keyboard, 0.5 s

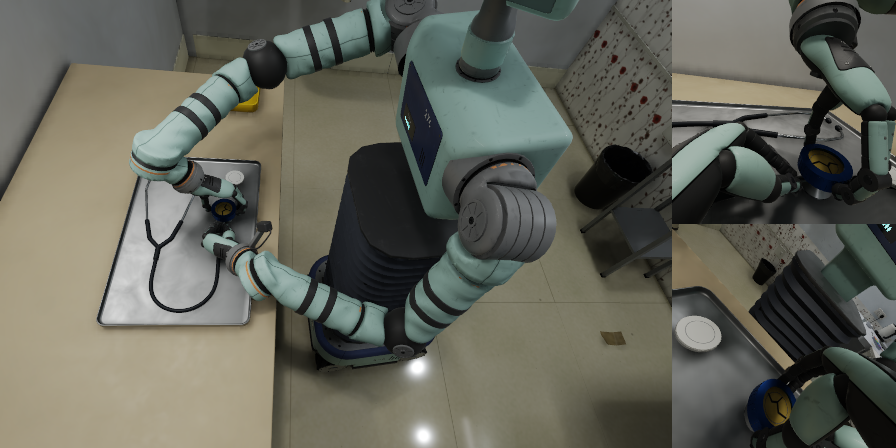R -153 720 487, 0 100 0, 100 0 6, 50, tips 12 7 105, 17 70 105, 4 69 105. L -152 741 449, -4 54 84, 100 0 5, 0, tips 13 -35 105, 14 -47 106, 5 -38 52. Base. Camera 1561, 11 83 54, 99 -13 0

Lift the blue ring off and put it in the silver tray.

R> d1 f1 e47 z8 thumb 1 -5 0 index 0 4 0 middle 0 5 0
